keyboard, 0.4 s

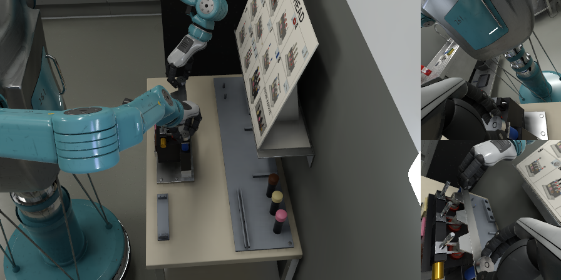R -51 894 764, -1 100 0, 65 0 76, 18, tips 13 30 124, 24 63 125, 7 63 125. L -68 895 967, 0 100 0, 70 0 71, 18, tips 16 -29 124, 25 -62 126, 6 -63 125. Base. Camera 1075, 1 77 64, 100 -2 0

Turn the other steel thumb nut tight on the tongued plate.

R> d1 r1 e32 x15 thumb 1 0 -1 L> e32 x15
